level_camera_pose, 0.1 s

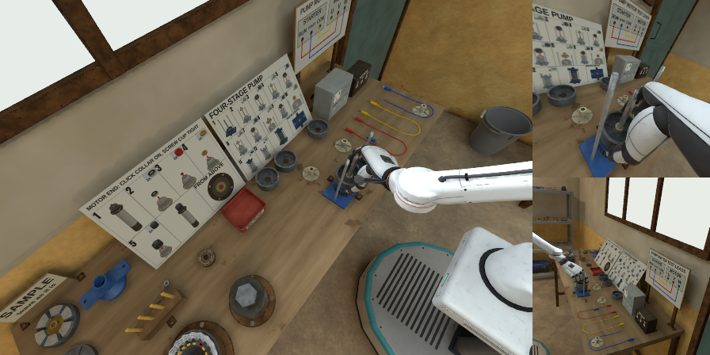R 231 711 444, -30 94 19, 19 -14 97, 56, tips 20 14 177, 21 119 178, 9 64 89, -15 61 80, -31 59 73. Base. Camera 802, -7 84 53, 100 8 0
R558678361470594519519486597056t500500500i500500500m500500500r500500500l500500500 B500500500

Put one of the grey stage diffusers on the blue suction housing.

R558678361470593519519486597041t502534496i503467496l501499500
